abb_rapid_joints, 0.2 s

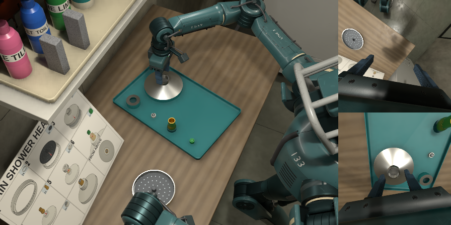R joints 110 52 -105 83 -78 93 -135, 515 -334 77, 0 0 -100, 28 96 0, 53. L joints 144 43 -126 74 -56 104 -157, 471 332 261, 0 0 -100, 0 100 0, 110. Torso joints 244. Base. Camera 382 638 1221, 7 -58 -81, -99 -10 -1
T_ROB_R: MoveAbsJ [110.4,52.5,-104.9,82.7,-77.7,92.9,-135.1], vmax, fine, tool0;
T_ROB_R: g_MoveTo 52.7;
T_ROB_L: MoveAbsJ [143.8,43.2,-126.4,74.3,-56.1,104.4,-156.9], vmax, fine, tool0;
T_ROB_L: g_MoveTo 110.0;
Set_torso [244.2];
Set_base [0.0,0.0,0.0];

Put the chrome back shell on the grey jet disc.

T_ROB_R: MoveAbsJ [110.3,52.5,-104.9,82.8,-77.8,92.7,-135.1], vmax, fine, tool0;
Set_base [-0.2,0.0,0.0];
